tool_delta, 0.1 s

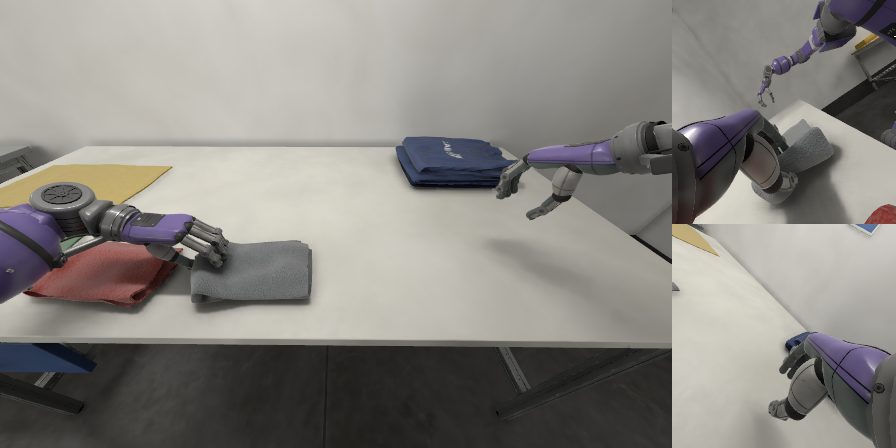R 341 238 346, -6 99 13, -42 -14 90, 44, tips 15 17 124, 21 76 125, 4 76 126, -13 76 122. L -241 333 277, 50 86 0, -86 50 0, 31, tips 15 -23 124, 21 -69 126, 4 -69 125, -12 -69 122. Base. Head 0 40. Camera 1168, 0 64 76, 100 0 0

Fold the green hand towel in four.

R500500500500500500501t500500500i500500500m500500500r500500500 L500504497499500500506t500505500i500494500m500493500r500493500 B500500500
